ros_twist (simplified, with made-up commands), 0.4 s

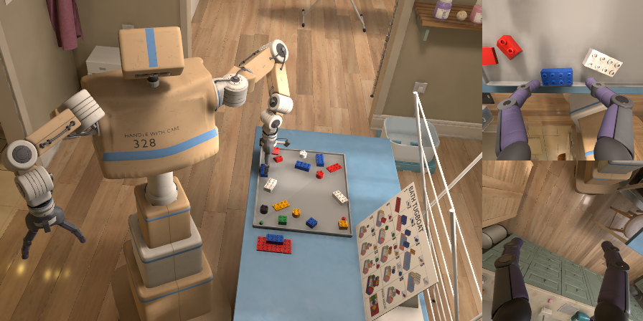R 405 -394 368, 0 0 -100, 0 100 0, 126, tips 0 -74 146, 0 74 147. L 3 454 64, 0 0 -100, 90 -44 0, 75, tips 0 46 146, 0 -45 147. Base. Camera 1354 -311 1431, -68 33 -66, 40 92 5

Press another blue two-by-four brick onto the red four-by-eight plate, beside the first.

right_twist: {linear: {x: 0.001, y: 0.000, z: -0.001}, angular: {x: 0.00, y: 0.00, z: 0.00}}
right_gripper: {position: 0.126}
right_thumb: {thumb_x: 0.000, thumb_y: 0.000, thumb_z: 0.000}
right_index: {index_x: 0.000, index_y: 0.000, index_z: 0.000}
left_twist: {linear: {x: -0.019, y: -0.002, z: -0.020}, angular: {x: 0.00, y: 0.00, z: 0.00}}
left_gripper: {position: 0.075}
left_thumb: {thumb_x: 0.000, thumb_y: 0.000, thumb_z: 0.000}
left_index: {index_x: 0.000, index_y: 0.000, index_z: 0.000}
cmd_vel: {linear: {x: 0.000, y: 0.000}, angular: {z: 0.000}}
